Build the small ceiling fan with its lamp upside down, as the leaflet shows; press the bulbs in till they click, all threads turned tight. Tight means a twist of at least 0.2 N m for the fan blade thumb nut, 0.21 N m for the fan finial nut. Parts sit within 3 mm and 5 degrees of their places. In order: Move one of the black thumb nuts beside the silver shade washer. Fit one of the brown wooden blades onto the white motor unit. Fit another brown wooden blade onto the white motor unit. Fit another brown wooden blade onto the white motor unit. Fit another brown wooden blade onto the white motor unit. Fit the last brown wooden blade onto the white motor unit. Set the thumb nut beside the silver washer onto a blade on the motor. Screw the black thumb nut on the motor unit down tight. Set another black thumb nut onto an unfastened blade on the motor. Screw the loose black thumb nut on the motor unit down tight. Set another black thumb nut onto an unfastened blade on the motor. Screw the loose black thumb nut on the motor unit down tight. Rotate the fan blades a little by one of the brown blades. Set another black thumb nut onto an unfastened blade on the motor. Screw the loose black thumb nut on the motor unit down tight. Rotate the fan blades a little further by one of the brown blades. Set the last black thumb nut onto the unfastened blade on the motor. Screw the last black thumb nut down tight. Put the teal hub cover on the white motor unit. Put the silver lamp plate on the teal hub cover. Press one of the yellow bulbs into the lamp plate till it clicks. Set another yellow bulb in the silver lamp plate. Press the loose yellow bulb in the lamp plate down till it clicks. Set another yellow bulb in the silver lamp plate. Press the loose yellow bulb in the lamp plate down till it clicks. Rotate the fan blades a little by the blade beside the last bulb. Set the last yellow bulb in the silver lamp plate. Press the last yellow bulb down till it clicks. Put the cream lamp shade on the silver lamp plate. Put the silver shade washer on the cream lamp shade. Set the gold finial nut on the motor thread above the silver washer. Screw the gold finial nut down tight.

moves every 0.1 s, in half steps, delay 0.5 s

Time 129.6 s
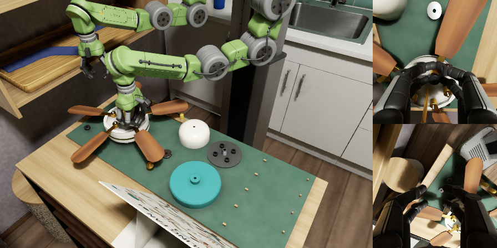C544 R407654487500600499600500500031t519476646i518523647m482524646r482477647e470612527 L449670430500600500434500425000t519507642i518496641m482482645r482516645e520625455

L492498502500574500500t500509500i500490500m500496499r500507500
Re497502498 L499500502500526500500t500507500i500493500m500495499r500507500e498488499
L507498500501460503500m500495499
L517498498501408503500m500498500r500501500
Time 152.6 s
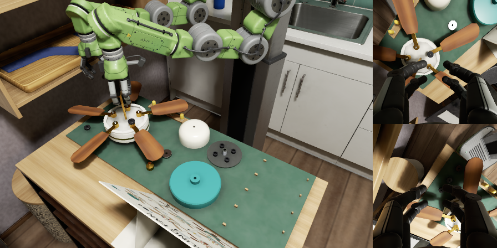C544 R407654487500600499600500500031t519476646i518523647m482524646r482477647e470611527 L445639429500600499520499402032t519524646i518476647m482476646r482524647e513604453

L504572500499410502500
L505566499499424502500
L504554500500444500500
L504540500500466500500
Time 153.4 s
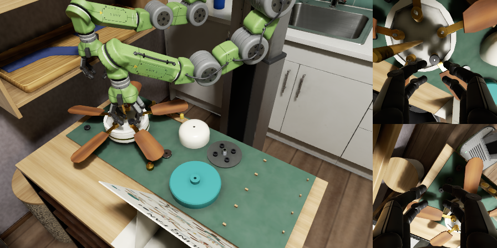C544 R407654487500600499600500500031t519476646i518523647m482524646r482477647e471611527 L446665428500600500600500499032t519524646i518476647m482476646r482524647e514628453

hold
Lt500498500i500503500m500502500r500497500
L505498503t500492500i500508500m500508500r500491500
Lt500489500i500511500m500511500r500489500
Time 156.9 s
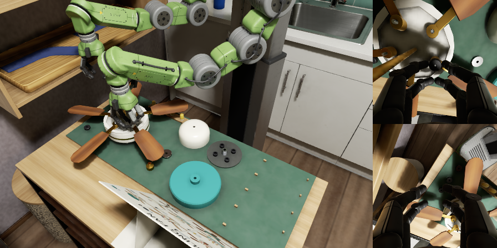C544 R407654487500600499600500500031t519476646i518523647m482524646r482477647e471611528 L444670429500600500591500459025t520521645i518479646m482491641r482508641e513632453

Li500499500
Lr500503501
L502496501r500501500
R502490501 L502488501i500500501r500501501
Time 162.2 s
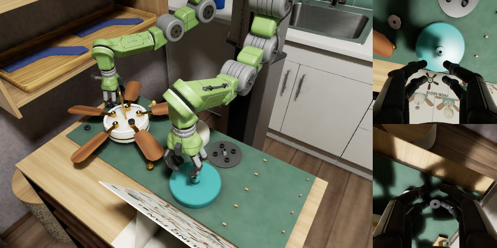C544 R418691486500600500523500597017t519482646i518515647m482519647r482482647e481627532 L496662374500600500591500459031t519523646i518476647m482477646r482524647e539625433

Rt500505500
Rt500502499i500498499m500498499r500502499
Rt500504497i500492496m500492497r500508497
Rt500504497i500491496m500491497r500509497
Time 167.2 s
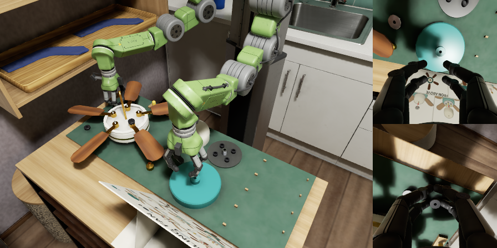C544 R418691486500600500523500597000t519491646i518504646m482519647r482482646e481627532 L496662374500600500591500459031t519523646i518476647m482477646r482524647e539625433

R497428452500510500500
R507424439500512500500
R519426430500514500500
R538438430500516500500
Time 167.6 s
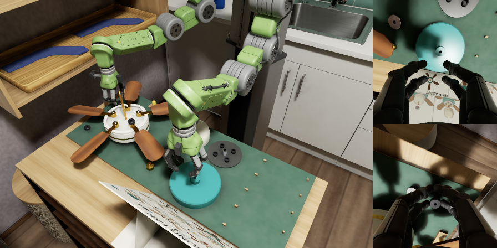C544 R418686485500600500523500597000t519491646i518504646m482519647r482482646e481626531 L496662374500600500591500459031t519523646i518476647m482477646r482524647e539625433

R554456439498516499500
R561478454498514499500
R556492467500512500500
R539504483500508500500
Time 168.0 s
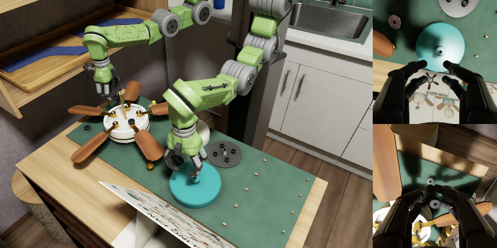C544 R419671473500600500530500595000t519491646i518504646m482519647r482482646e477619525 L496662374500600500591500459031t519523646i518476647m482477646r482524647e539625433

R522508494
R510506499
R503502502
hold
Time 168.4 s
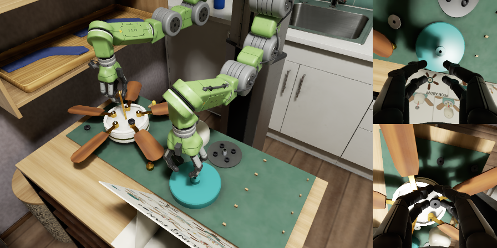C544 R430663461500600500541500591000t519491646i518504646m482519647r482482646e479615519 L496662374500600500591500459031t519523646i518476647m482477646r482524647e539625433

hold
hold
hold
R499504502500502500500
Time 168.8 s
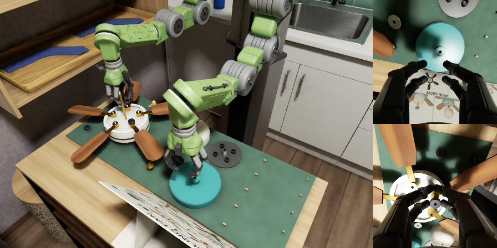C544 R434665459500600500543500590000t519491646i518504646m482519647r482482646e482616518 L496662374500600500591500459031t519523646i518476647m482477646r482524647e539625433

R497510501
R497512501
R499510502
hold
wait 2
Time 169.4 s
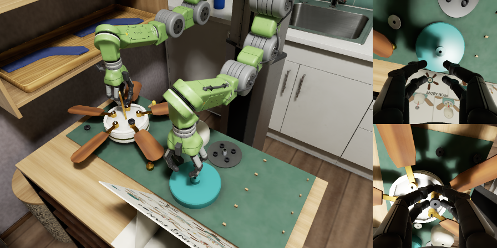C544 R434666459500600500544500590000t519491646i518504646m482519647r482482646e482617518 L496662374500600500591500459031t519523646i518476647m482477646r482524647e539625433

hold
R501504503
R502508504500508500500
R505506507498542499500
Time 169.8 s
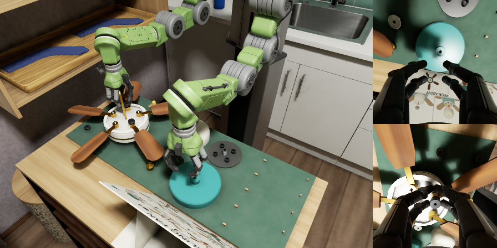C544 R433667458500600500544500590000t519491646i518504646m482519647r482482646e481618518 L496662374500600500591500459031t519523646i518476647m482477646r482524647e539625433

R509502512498578499500
R513500514500596500500
R515500511500600500500
R517500507500600500500e507514504
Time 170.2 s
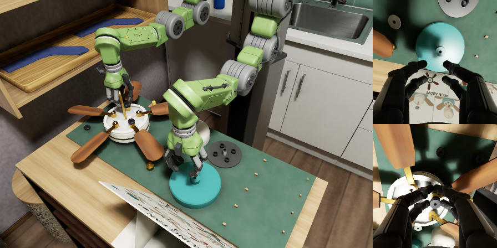C544 R433668458500600500544500590000t519491646i518504646m482519647r482482646e481618518 L496662374500600500591500459031t519523646i518476647m482477646r482524647e539625433

R518500505500600500500
R517500503501600498500
R517500498501600498500
R516498496500600500500
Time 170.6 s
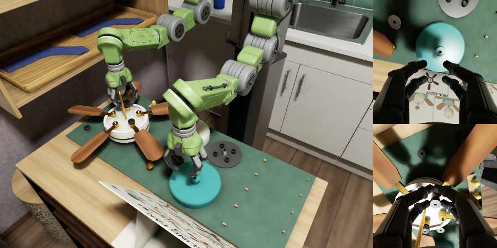C544 R435669460500600499586501552000t519491646i518504646m482519647r482482646e483622520 L496662374500600500591500459031t519523646i518476647m482477646r482524647e539625433

R516498493500600500500
R514500492498600499500e499508490
R512500491498592499500e498496492
R507498495500558500500t500497500i500502500m500498499r500503499e497494494
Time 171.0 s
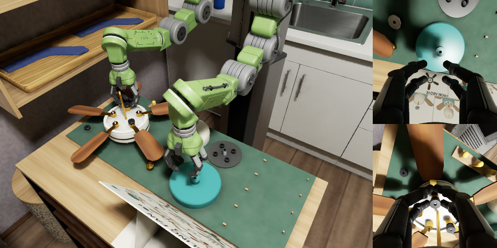C544 R439669461500600500598500480000t519491646i518504646m482519647r482482646e484626521 L496662374500600500591500459031t519523646i518476647m482477646r482524647e539625433

R503498499500522500500t500489501i500513501m500502500r500498500e496496495
Rt500485501i500520501m500506500r500495500
Rt500488501r500495500
hold
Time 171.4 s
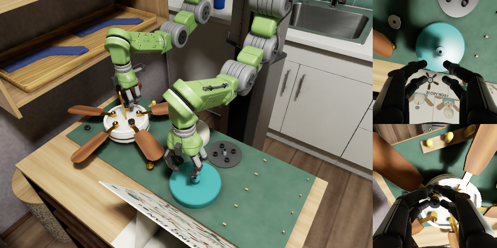C544 R441669459499600500565500424000t519491646i518504646m482518647r482481646e485629519 L496662374500600500591500459031t519523646i518476647m482477646r482524647e539625433

hold
Ri500501500
hold
hold
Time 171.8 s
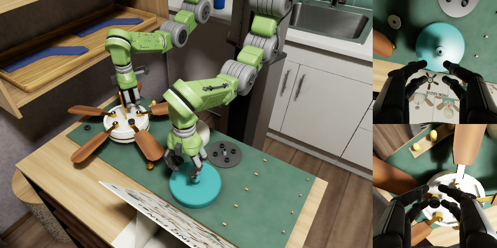C544 R442669458500600500544500410023t519479647i518518647m482521646r482478647e485628519 L496662374500600500591500459031t519523646i518476647m482477646r482524647e539625433

R496500507500452500500
R490502513500402500500
R487502515500384500500
R484500512500382500500
R483502509500382500500
R482502503500382500500
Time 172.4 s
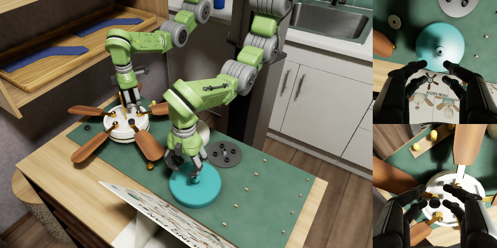C544 R442669458500600500544500410033t519476647i518524647m482524647r482476647e485628519 L496662374500600500591500459031t519523646i518476647m482477646r482524647e539625433

R484500500500382500500
R484498496500382500500t500503500i500496500m500497500r500503500
R486498492499382502500t500506500i500494500m500495500r500505500
R489498491497390501500r500505500
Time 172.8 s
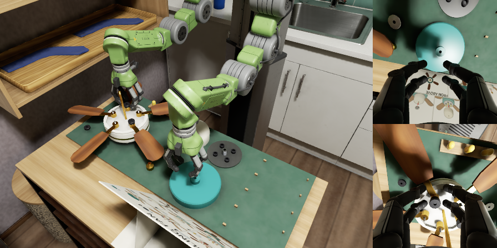C544 R439669460500600500595500468033t519476647i518524647m482524647r482476647e485625520 L496662374500600500591500459031t519523646i518476647m482477646r482524647e539625433

R496498495500428500500t500506500i500494500m500495500r500505500
R498498499500476500500t500501499i500498499m500498499r500501499
R505498507499538502500t500508497i500488496m500488496r500512496e502498504 Le498502499
R511498513499590502500t500516493i500477489m500475489r500524489
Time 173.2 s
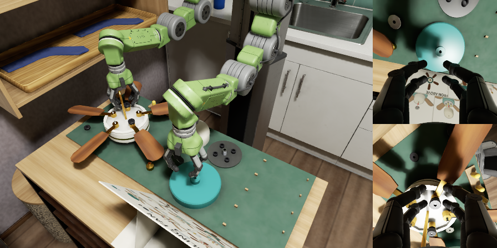C544 R435670460500600500585499552031t519476647i518524647m482524647r482476647e483620520 L496662374500600500591500459031t519523646i518476647m482477646r482524647e539625433

R515498513500614500500t500523488i500467481m500464480r500535481
R516498512498618499500t500519489i500473483m500462478r500537479 L501498503
R517498507498618499500t500491504i500513506m500498501r500502501
R519496504500618500500t500490504i500514506m500498501
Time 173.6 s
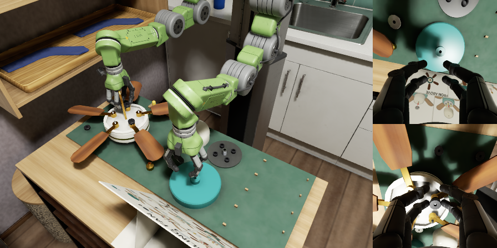C544 R434670458500600500547500588018t519483647i518517647m482520647r482481647e482617518 L496662374500600500591500459031t519523646i518476647m482477646r482524647e539625433

R519496499501618498500m500497501r500502501
R517500494501618498500m500495499r500504500
R514500492500618500500m500494499
R514500492500610500500t500496500i500505500m500499499r500501499
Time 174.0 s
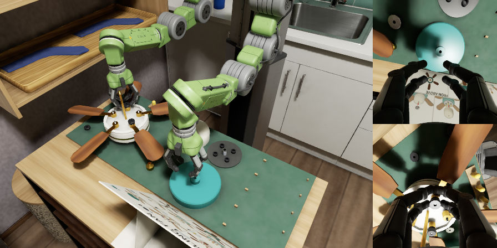C544 R436670461500600500595500533000t519493642i518503641m482518646r482483646e484621521 L496662374500600500591500459031t519523646i518476647m482477646r482524647e539625433

R510500494498574499500t500492501i500508501m500504499r500496499
R503500499498526499500t500494500i500507500r500495498
R496498507500462500500t500496500i500504500m500505499r500495498
R490498513500408500500r500497500
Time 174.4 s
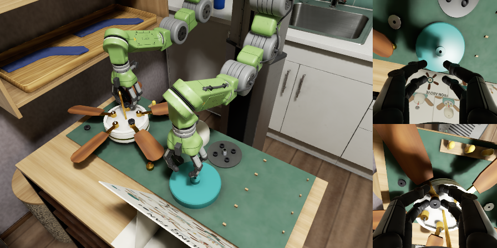C544 R440669460500600500585500448016t519484646i518516646m482519648r482481648e485626520 L496662374500600500591500459031t519523646i518476647m482477646r482524647e539625433

R488500514500386500500m500502500
R486500513500382500500
R483498509500382500500
R484498504500382500500r500501500
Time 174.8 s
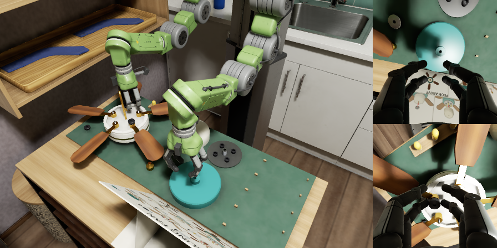C544 R442670458500600500546500411029t519477647i518523647m482521647r482479647e485629519 L496662374500600500591500459031t519523646i518476647m482477646r482524647e539625433

R484498500499382502500
R484498496499382502500t500502500i500497500m500498500r500503500
R486498492499382502500t500504500i500495500m500495500r500505500
R489498491499390502500t500504500i500495500r500505500
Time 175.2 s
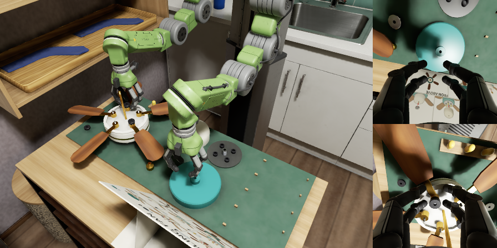C544 R439670460500600500595500468032t519476646i518524647m482524646r482475647e485626520 L496662374500600500591500459031t519523646i518476647m482477646r482524647e539625433

R494498494500426500500t500504500i500495500m500495500r500505500
R498498499500476500500t500504500i500496500m500499500r500504500
R505498507500540500500t500502500i500496499m500496499r500504499
R511498513499590502500t500510496i500484493m500481493r500518493
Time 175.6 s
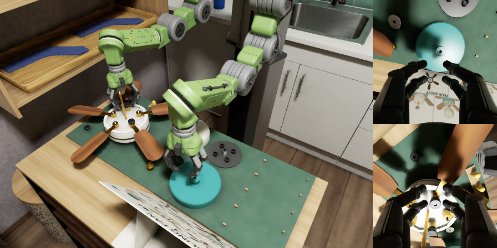C544 R435670460500600500585500552031t519476646i518523647m482524646r482476647e483621520 L496662374500600500591500459031t519523646i518476647m482477646r482524647e539625433

R514500515500614500500t500520490i500470484m500467483r500532483
R516500512500618500500t500524486i500466478m500460476r500539476
R518498508500618500500t500515492i500479487m500464479r500536479
R519498504500618500500t500508496i500489494m500472486r500529485
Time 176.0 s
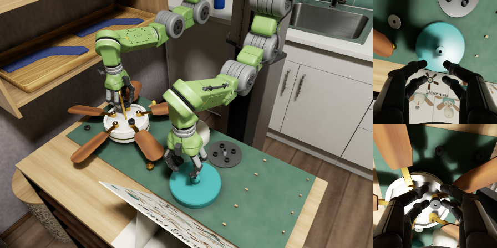C544 R434670458500600500547500588020t519481646i518518647m482521647r482481647e482618518 L496662374500600500591500459031t519523646i518476647m482477646r482524647e539625433

R519498499498618499500t500501499i500498499m500481492r500520491
R518496497498618499500t500494502i500507504m500490497r500510497
R517498491499618497500t500489503i500514505m500497499r500503499
R513498489501610498500t500491503m500497499r500503499
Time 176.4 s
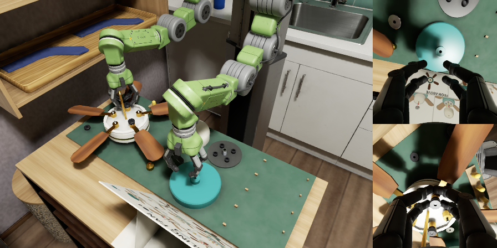C544 R436670461500600500595500532000t519492642i518502640m482517646r482484646e483623520 L496662374500600500591500459031t519523646i518476647m482477646r482524647e539625433

R508498493500574500500t500494502i500510503m500499499r500501499
R503498499500524500500t500495501i500509502m500503500r500498500
R496498507500460500500t500494501i500509502m500505501r500495500
R492498514500410500500i500507501m500505501r500495500
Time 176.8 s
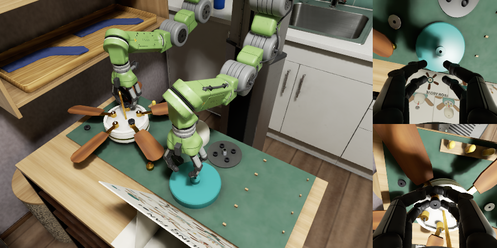C544 R440670460499600499585500448000t519490643i518503641m482518646r482483646e485628520 L496662374500600500591500459031t519523646i518476647m482477646r482524647e539625433

R489500515500386500500
R486500513500382500500t500500501
R484500507500382500500t500501500
R482498503500382500500
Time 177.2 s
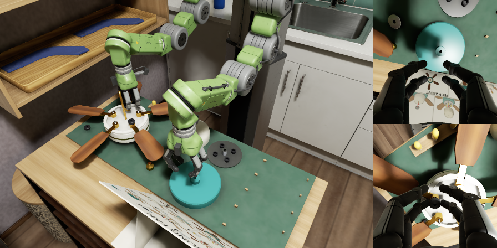C544 R442670458500600500547500412022t519480646i518517646m482519646r482481646e485631518 L496662374500600500591500459031t519523646i518476647m482477646r482524647e539625433

R482498499500382500500
R484498496499382502500t500503500i500497500m500497500r500503500
R486498492499384502500t500505500i500495500m500495500r500505500
R489498491500390500500i500495500m500494500
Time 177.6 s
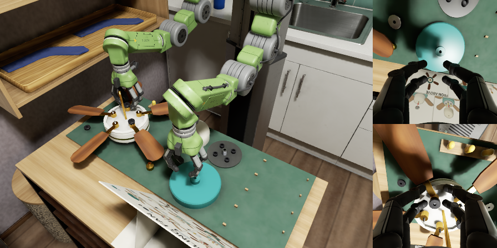C544 R439670461500600500595500468033t519475647i518524647m482524647r482476646e484627520 L496662374500600500591500459031t519523646i518476647m482477646r482524647e539625433

R494498494500426500500t500505500i500495500m500494500r500505500
R498498499499476502500t499500500i500499500m500498499r500501500
R505498507497540501500t500507497i500489496m500487495r500511496
R511498513498590499500t500516492i500476488m500473487r500525488
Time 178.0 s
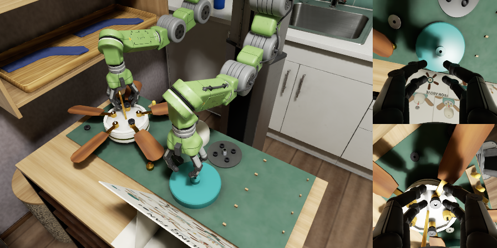C544 R435670460500600500585500553031t519477646i518524647m482523647r482476646e483622519 L496662374500600500591500459031t519523646i518476647m482477646r482524647e539625433

R514500515500614500500t500525487i500464479m500460477r500537479
R516498512500618500500t500521488i500471481m500458474r500539476
R518496505500618500500t500514493i500481489m500463479r500535480
R520496502500618500500t500507496i500490495m500471486r500527487
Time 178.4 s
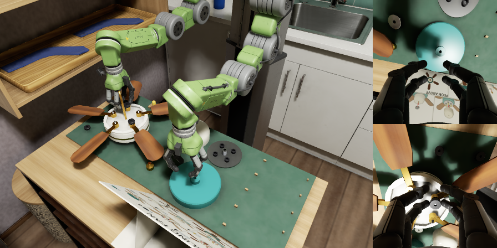C544 R434670458500600500547500588020t519482646i518518647m482520647r482481647e482619518 L496662374500600500591500459031t519523646i518476647m482477646r482524647e539625433

R519496499500618500500t500500499i500499500m500480492r500518493
R516498496499618497500t500493502i500508503m500490496r500509497
R514498492499618497500t500489503i500515505m500497499r500502499
R513498489500612500500t500491503r500502499
